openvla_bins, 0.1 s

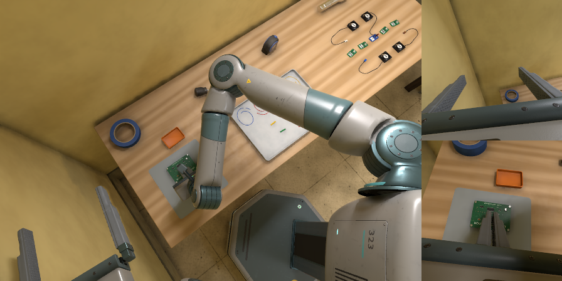R -100 106 972, -35 -19 92, 81 -55 19, 4. L -254 130 463, -50 -69 52, 86 -48 19, 128. Camera 997, 3 -29 -96

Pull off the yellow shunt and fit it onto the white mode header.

128 128 128 128 128 128 0 128 128 128 128 128 128 255
